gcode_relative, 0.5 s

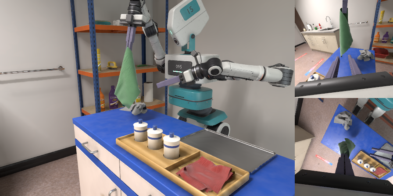R 498 -18 390, 22 0 -98, -43 90 -9, 2. L 439 166 219, 45 -82 -35, -88 -48 0, 35. Base. Camera 1114 934 404, -59 -77 -24, -79 61 -1

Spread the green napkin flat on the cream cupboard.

T1 G91 G1 X-1.8 Y-0.9 Z1.3 A4.0 B0.8 C-16.1 S0.0
T2 G91 G1 X0.1 Y-2.1 Z0.0 A-0.3 B-0.4 C0.6 S35.2
